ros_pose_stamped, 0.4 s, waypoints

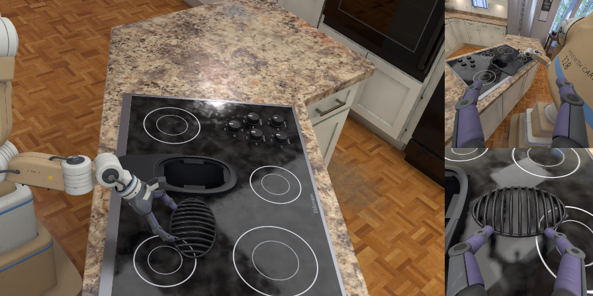R 294 -613 18, 53 -45 -71, -65 -76 -1, 92, tips 0 -54 146, 0 54 146. L 289 107 413, -3 -94 -35, -98 -4 18, 126, tips 0 75 146, 0 -74 147. Camera -307 -1280 1086, 56 50 -66, 75 -65 14
right_pose: {position: {x: 0.2939, y: -0.6132, z: 0.0185}, orientation: {x: 0.867, y: -0.323, z: 0.356, w: 0.129}}
right_gripper: {position: 0.0921}
right_thumb: {thumb_x: 0.0000, thumb_y: -0.0544, thumb_z: 0.1461}
right_index: {index_x: 0.0000, index_y: 0.0543, index_z: 0.1463}
left_pose: {position: {x: 0.2890, y: 0.1067, z: 0.4135}, orientation: {x: 0.626, y: -0.531, z: 0.356, w: 0.446}}
left_gripper: {position: 0.1261}
left_thumb: {thumb_x: 0.0000, thumb_y: 0.0746, thumb_z: 0.1460}
left_index: {index_x: 0.0000, index_y: -0.0741, index_z: 0.1465}

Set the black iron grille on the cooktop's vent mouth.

right_pose: {position: {x: 0.2994, y: -0.6176, z: 0.0192}, orientation: {x: 0.867, y: -0.326, z: 0.352, w: 0.131}}
right_gripper: {position: 0.0914}
right_thumb: {thumb_x: 0.0000, thumb_y: -0.0544, thumb_z: 0.1464}
right_index: {index_x: 0.0000, index_y: 0.0536, index_z: 0.1465}
left_pose: {position: {x: 0.2886, y: 0.1067, z: 0.4135}, orientation: {x: 0.626, y: -0.532, z: 0.356, w: 0.446}}
